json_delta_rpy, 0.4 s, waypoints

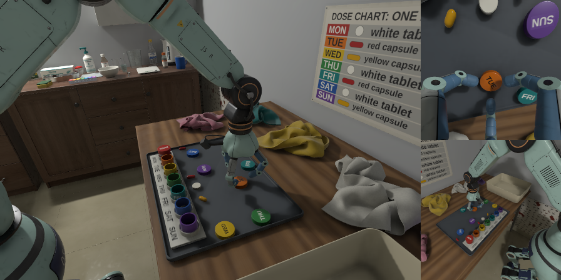R 501 -109 808, 0 1 -100, 89 46 0, 47, tips 0 -32 132, 27 16 132, -28 16 132. Camera 157 -511 1220, 47 74 -48, 83 -56 -6

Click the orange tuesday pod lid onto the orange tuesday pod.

{"arm": {"position": {"x": -0.3, "y": 0.8, "z": -16.0}, "index": {"index_x": -0.2, "index_y": -0.2, "index_z": -0.3}, "middle": {"middle_x": 0.2, "middle_y": -0.6, "middle_z": -0.1}}}
